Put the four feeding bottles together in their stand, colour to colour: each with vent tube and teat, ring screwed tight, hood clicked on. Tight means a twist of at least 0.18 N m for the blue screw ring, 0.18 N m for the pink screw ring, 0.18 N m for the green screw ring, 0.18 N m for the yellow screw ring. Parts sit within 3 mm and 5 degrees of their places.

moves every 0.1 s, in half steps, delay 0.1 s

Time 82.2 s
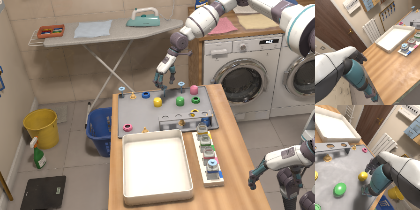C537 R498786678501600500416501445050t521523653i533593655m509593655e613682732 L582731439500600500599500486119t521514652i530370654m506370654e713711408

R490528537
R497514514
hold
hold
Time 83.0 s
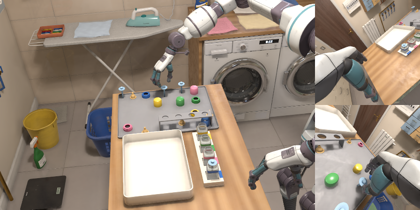C537 R496790686500600501415501447050t521523653i533593655m509593655e613685732 L582731439500600500599500486119t521514652i530370654m506370654e713711408

R501532503
R501540503499500497500
R499532502
R500522500
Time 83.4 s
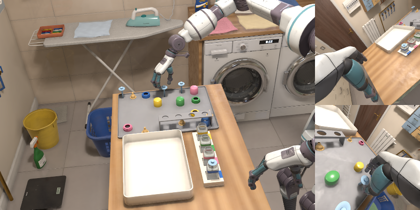C537 R496796686501600500415501447050t521523653i533593655m509593655e613692732 L582731439500600500599500486119t521514652i530370654m506370654e713711408

R500510500
hold
hold
Rt500502500i500497500m500498500
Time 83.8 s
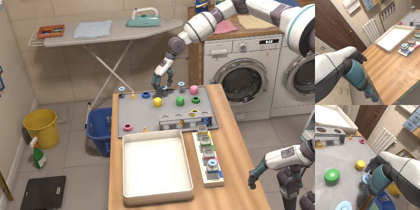C537 R497799686501600500415501447050t521523653i533593655m509593655e613694732 L582731439500600500599500486119t521514652i530370654m506370654e713711408

Rt500506500i500493500m500495500
Rt500509500i500490500m500491500
Rt500511500i500489500m500490500
Rt500510500i500493499m500489500
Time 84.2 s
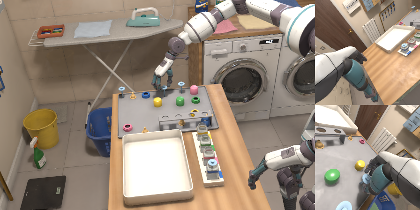C537 R497799686501600500415501447039t521528653i533587655m509589655e613694732 L582731439500600500599500486119t521514652i530370654m506370654e713711408

Rt500498500i500499499m500495500
Rt501502499i500496499m500500499
Rt501504499
R500498500t501507499i500495500m500500499
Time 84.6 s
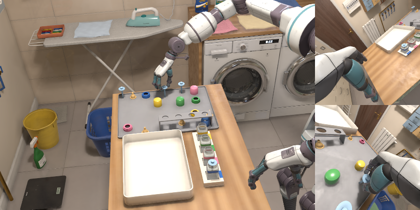C537 R497799686501600501415501447033t521529654i534582655m509583655e613694732 L582731439500600500599500486119t521514652i530370654m506370654e713711408

R500482500i499496499
R500464500t500505499
R500456500
R500462500
